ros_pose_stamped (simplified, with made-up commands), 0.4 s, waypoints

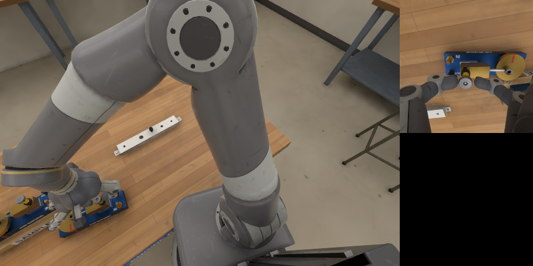R 236 397 97, 0 0 -100, -12 99 0, 27, tips 0 -27 158, 30 125 157, 0 24 160, -30 124 157. Base. Camera 6 137 720, 51 -15 -85, -28 -96 0
pose: {position: {x: 0.2362, y: 0.3972, z: 0.0967}, orientation: {x: -0.059, y: 0.998, z: 0.001, w: 0.002}}
gripper: {position: 0.0272}
thumb: {thumb_x: 0.0000, thumb_y: -0.0265, thumb_z: 0.1579}
index: {index_x: 0.0303, index_y: 0.1250, index_z: 0.1568}
middle: {middle_x: 0.0000, middle_y: 0.0240, middle_z: 0.1598}
ring: {ring_x: -0.0303, ring_y: 0.1241, ring_z: 0.1571}
base: {forward: 0.0000, left: 0.0000, turn_left: 0.000}

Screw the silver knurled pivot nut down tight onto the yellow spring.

pose: {position: {x: 0.2355, y: 0.3967, z: 0.0965}, orientation: {x: -0.437, y: 0.899, z: -0.001, w: 0.000}}
gripper: {position: 0.0170}
thumb: {thumb_x: 0.0000, thumb_y: -0.0215, thumb_z: 0.1578}
index: {index_x: 0.0303, index_y: 0.1243, index_z: 0.1570}
middle: {middle_x: 0.0000, middle_y: 0.0190, middle_z: 0.1598}
ring: {ring_x: -0.0303, ring_y: 0.1235, ring_z: 0.1577}
